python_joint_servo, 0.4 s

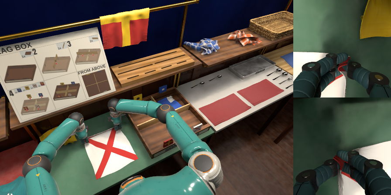R joints 91 32 -78 57 83 -74 -135, 619 -101 803, 9 1 -100, -100 1 -9, 0, tips 0 -5 145, 12 -1 146, -12 2 146. L joints 93 33 -82 58 85 -72 -135, 620 104 804, 10 0 -100, 100 -1 10, 0, tips 0 6 146, 12 2 145, -12 -1 146. Torso joints 452. Base. Camera -80 83 1795, 61 -35 -71, -48 -88 2
right.servo_j([1.593, 0.557, -1.357, 0.992, 1.443, -1.293, -2.348])
right.gripper.move(0.000)
right.move_thumb(0.000, -0.005, 0.145)
right.move_index(0.012, -0.001, 0.146)
right.move_middle(-0.012, 0.002, 0.146)
left.servo_j([1.623, 0.571, -1.428, 1.006, 1.488, -1.256, -2.356])
left.gripper.move(0.000)
left.move_thumb(0.000, 0.006, 0.146)
left.move_index(0.012, 0.002, 0.145)
left.move_middle(-0.012, -0.001, 0.146)
torso.move(0.452)
base.move(0.000, 0.000, 0.000)

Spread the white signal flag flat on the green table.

right.servo_j([1.605, 0.477, -1.336, 0.802, 1.503, -1.348, -2.474])
right.move_thumb(0.000, 0.023, 0.127)
right.move_index(0.012, -0.022, 0.133)
right.move_middle(-0.012, -0.019, 0.134)
left.servo_j([1.628, 0.491, -1.406, 0.817, 1.549, -1.318, -2.484])
left.move_thumb(0.000, -0.022, 0.127)
left.move_index(0.012, 0.021, 0.134)
left.move_middle(-0.012, 0.022, 0.133)
